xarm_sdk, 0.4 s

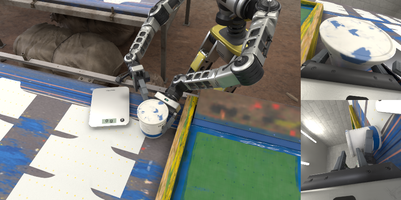R 568 200 112, 16 99 -5, -1 -5 -100, 32. L 584 289 41, 86 38 -34, 41 -91 0, 106. Camera 827 805 858, -27 -59 -76, -89 45 -3
right.set_servo_cartesian([567.6, 200.3, 112.3, -92.8, 0.0, -9.0])
right.set_gripper_position(247)
left.set_servo_cartesian([583.8, 289.2, 41.3, 179.5, -69.9, 24.5])
left.set_gripper_position(816)

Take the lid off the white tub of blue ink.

right.set_servo_cartesian([570.2, 217.2, 112.0, -92.8, 0.0, -8.9])
left.set_servo_cartesian([583.8, 289.3, 41.3, 179.8, -69.8, 24.2])
left.set_gripper_position(735)
